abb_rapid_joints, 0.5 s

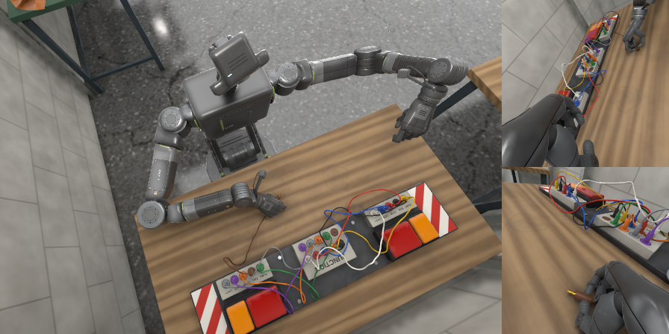R joints 87 37 -88 119 58 -52 67, 433 24 816, -19 34 -92, 87 50 0, 0, tips 18 36 105, 19 57 107, 7 43 68, -10 40 61, -21 40 55. L joints 84 82 -37 87 110 -99 -33, 419 473 1042, 0 0 -100, -70 71 0, 15, tips 17 -25 106, 17 -68 108, 6 -43 75, -10 -40 66, -21 -39 60. Torso joints 181. Base. Camera 555 -112 1781, -30 9 -95, 41 91 -4
T_ROB_R: MoveAbsJ [86.9,37.0,-87.8,119.2,57.5,-52.0,67.0], vmax, fine, tool0;
T_ROB_R: g_MoveTo 0.0;
T_ROB_R: Set_thumb [18.1,35.8,105.4];
T_ROB_R: Set_index [18.5,57.3,107.2];
T_ROB_R: Set_middle [6.6,43.1,68.3];
T_ROB_R: Set_ring [-9.7,40.2,60.7];
T_ROB_R: Set_little [-20.8,40.3,54.7];
T_ROB_L: MoveAbsJ [84.2,82.1,-36.5,87.0,109.8,-98.6,-33.1], vmax, fine, tool0;
T_ROB_L: g_MoveTo 15.5;
T_ROB_L: Set_thumb [17.2,-25.5,106.5];
T_ROB_L: Set_index [17.4,-68.4,107.7];
T_ROB_L: Set_middle [6.3,-43.5,74.6];
T_ROB_L: Set_ring [-10.0,-40.1,66.1];
T_ROB_L: Set_little [-21.5,-38.9,60.0];
Set_torso [181.1];
Set_base [0.0,0.0,0.0];

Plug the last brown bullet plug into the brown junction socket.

T_ROB_R: MoveAbsJ [88.5,37.1,-86.7,119.8,59.9,-53.4,66.8], vmax, fine, tool0;
T_ROB_R: Set_thumb [21.0,59.7,88.9];
T_ROB_R: Set_index [24.1,33.1,89.1];
T_ROB_R: Set_middle [6.6,43.2,64.8];
T_ROB_R: Set_ring [-9.7,41.5,56.6];
T_ROB_R: Set_little [-21.1,40.7,51.6];
T_ROB_L: MoveAbsJ [84.2,82.2,-36.5,87.0,109.8,-98.7,-33.0], vmax, fine, tool0;
T_ROB_L: Set_thumb [17.2,-26.3,106.0];
T_ROB_L: Set_index [17.3,-68.5,107.7];
T_ROB_L: Set_middle [6.3,-43.9,74.6];
T_ROB_L: Set_ring [-10.1,-40.1,66.5];
T_ROB_L: Set_little [-21.0,-38.3,59.6];
Set_base [0.0,-0.1,0.0];
